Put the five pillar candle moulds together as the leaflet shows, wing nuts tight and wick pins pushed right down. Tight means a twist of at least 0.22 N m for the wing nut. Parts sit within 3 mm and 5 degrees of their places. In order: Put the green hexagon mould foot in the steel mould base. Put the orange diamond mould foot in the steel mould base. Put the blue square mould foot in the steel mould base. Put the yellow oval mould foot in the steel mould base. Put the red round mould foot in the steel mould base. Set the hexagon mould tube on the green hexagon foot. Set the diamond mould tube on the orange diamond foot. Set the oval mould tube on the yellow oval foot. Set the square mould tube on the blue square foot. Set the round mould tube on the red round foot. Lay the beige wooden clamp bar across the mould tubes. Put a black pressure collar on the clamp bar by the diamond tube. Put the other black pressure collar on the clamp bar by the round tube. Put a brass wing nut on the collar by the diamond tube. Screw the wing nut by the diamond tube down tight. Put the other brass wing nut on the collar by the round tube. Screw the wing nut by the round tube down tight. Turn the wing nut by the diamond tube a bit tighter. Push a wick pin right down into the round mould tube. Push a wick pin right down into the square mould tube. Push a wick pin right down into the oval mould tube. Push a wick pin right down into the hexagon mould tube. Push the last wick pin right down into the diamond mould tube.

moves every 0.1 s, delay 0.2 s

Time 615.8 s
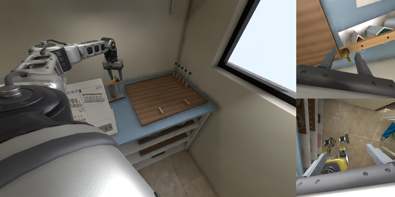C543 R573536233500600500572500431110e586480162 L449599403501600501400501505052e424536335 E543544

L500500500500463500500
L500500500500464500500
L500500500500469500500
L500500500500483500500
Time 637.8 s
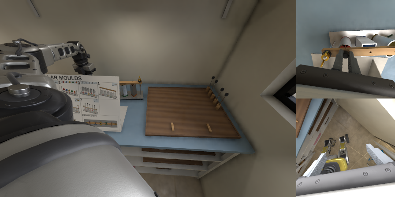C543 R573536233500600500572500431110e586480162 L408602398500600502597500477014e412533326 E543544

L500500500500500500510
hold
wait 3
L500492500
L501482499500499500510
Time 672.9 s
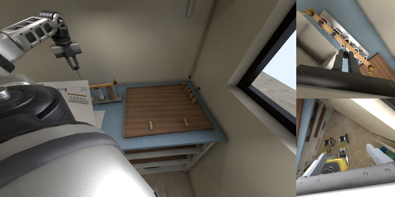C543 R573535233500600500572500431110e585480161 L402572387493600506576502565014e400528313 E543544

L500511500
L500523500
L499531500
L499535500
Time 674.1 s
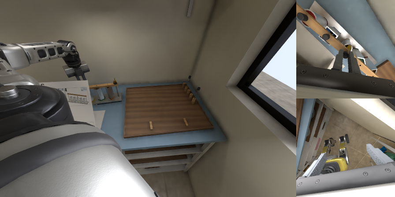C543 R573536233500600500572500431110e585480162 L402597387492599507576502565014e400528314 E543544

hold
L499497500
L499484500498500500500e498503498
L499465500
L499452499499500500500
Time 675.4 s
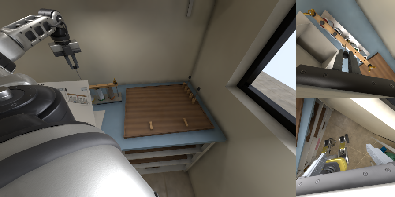C543 R573536233500600500572500431110e585480161 L401570387492600505576503565014e400528313 E543544

hold
L501502500501500501500
L502503500502500501500
L501504500502500501500
L500505500
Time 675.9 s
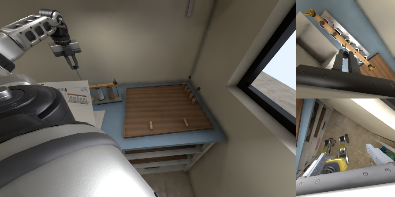C543 R573536233500600500572500431110e585480161 L402570387491599506576503565014e400528313 E543544

hold
hold
hold
L500511500
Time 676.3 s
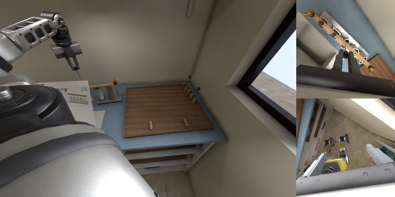C543 R573536233500600500572500431110e586480161 L402572387491599507576502565014e399528312 E543544

L500523500
L500531500
L500535500e499503499
L500535500e500504501
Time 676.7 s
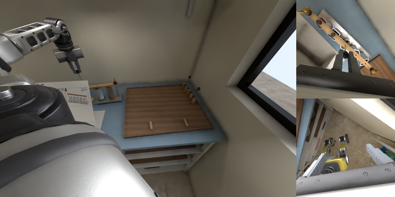C543 R573536233500600500572500431110e586480161 L402580387491599507576502565014e399528311 E543544

L500533500e500505501
L500527500e501502501
L500520500
L500515500500500500500
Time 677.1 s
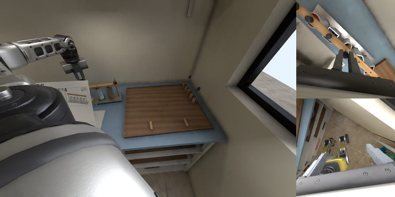C543 R573536233500600500572500431110e585480161 L402594387491599507576502565014e399529312 E543544

L499513500
L499509500
hold
hold
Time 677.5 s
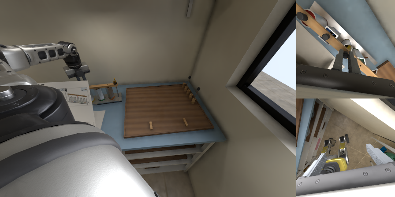C543 R573536233500600500572500431110e585480162 L402598387491599508576501565014e399529313 E543544

L499496500
L498483500
L499463501
L499451500
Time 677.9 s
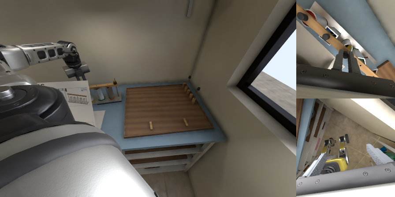C544 R573536232500600500572500431110e586480161 L402595387492599507576502565015e399529312 E543544

L500451499
L499457500
L500468500e503501506
L500479500e503502506
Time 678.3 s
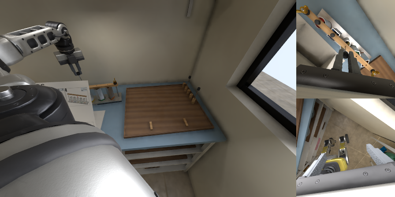C543 R573536233500600500572500431110e585480161 L401575387491599507576502565014e399528311 E543544

L500490500e501502502
L500497500
hold
hold
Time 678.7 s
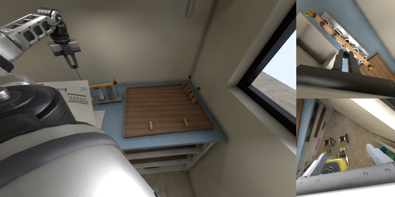C543 R573535233500600500572500431110e585480161 L401569387491599507576502565014e400528312 E543544

L502503500501500501500
L503506499502500502500
L502507499502500502500
L501507499
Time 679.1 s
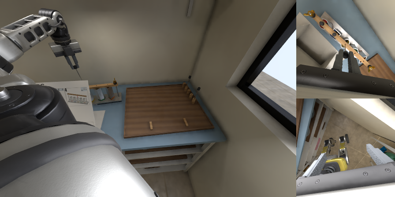C543 R573536233500600500572500431110e585480161 L402570387490599508576503565014e399528311 E543544

L501506499
L500505500
L500503500
hold
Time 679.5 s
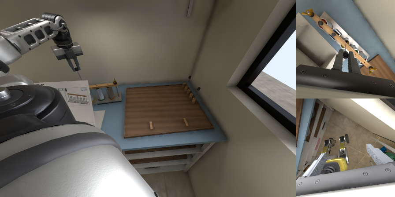C543 R573536233500600500572500431110e585480161 L402573386489599509576502565014e398528310 E543544

hold
L499511500
L499523500
L500532500
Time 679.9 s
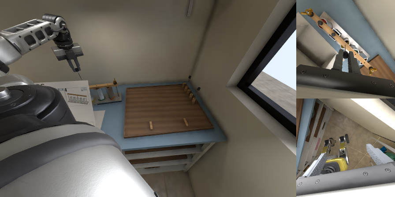C543 R573536233500600500572500431110e585480162 L402575386489599509576502565014e398528310 E543544

L500535500
L500535500
L500533500
L500527500
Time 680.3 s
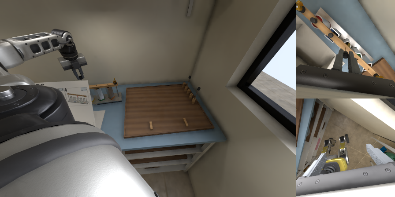C543 R573536233500600500572500431110e585480161 L402590386489599509576503565014e398528310 E543544

L500520500
L500515500
L500512500
L500507500
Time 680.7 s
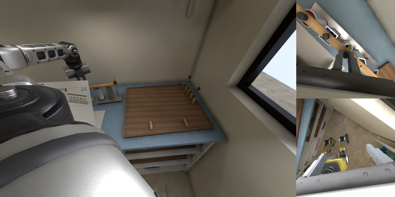C543 R573536233500600500572500431110e585480161 L402600386489599509576502565014e399528312 E543544

hold
L500503500500500500500
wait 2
L500501501500500500500
hold
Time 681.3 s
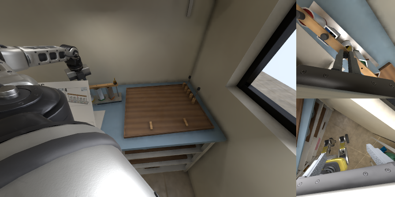C543 R573536233500600500572500431110e585480162 L402601387489599510576502565014e399528312 E543544

hold
hold
L500500500
hold
hold
hold
L500500500500500500510
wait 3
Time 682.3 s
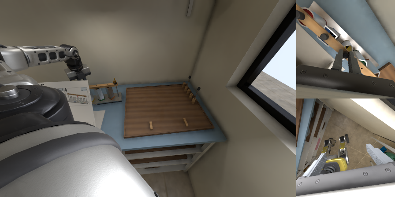C543 R573535233500600500572500431110e585480161 L402601387489599510576502565024e399528312 E543544

hold
L500495500
L501487500500500500509
L503480494500501500500
L506475486500502500500
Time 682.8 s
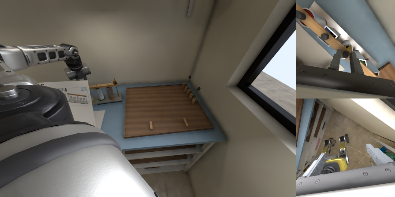C543 R573535233500600500572500431110e585480161 L402598386489599510576502565033e399528311 E543544

L508475480500503500500
L510477477499503500500
L509482479499502500500
L507488485500502500500
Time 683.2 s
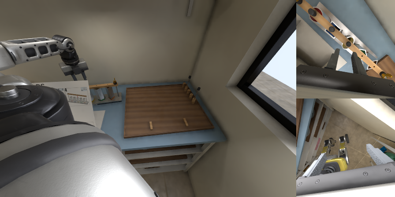C543 R573536233500600500572500431110e585480162 L406588379489599510579502562033e395525303 E543544

L504494492500501500500
L501498497
hold
hold
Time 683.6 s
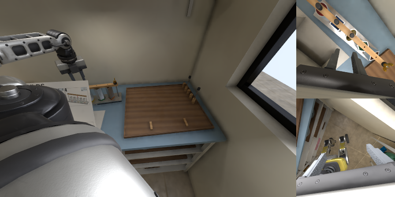C543 R573536233500600500572500431110e585480161 L407584374489599511579502561033e393524299 E543544

B500500499
B502500494
B504500484
L501500500 B507500472
L502500501e500504501 B509500462
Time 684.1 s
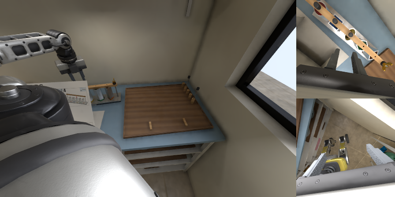C543 R573535233500600500572500431110e586480161 L408584374489599511579502561033e393524300 E543544

B512499452
R500500499 L501500501 B514499444
B516499437
B517499431
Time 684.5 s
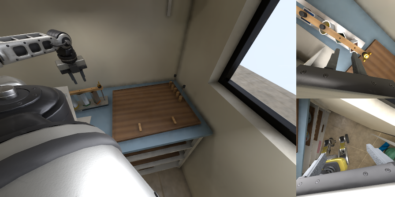C543 R573535232500600500572500431110e586480161 L408584375489599511579502561033e393525300 E543544

L501500500 B518499426
B519499423
B520499421
B520498422
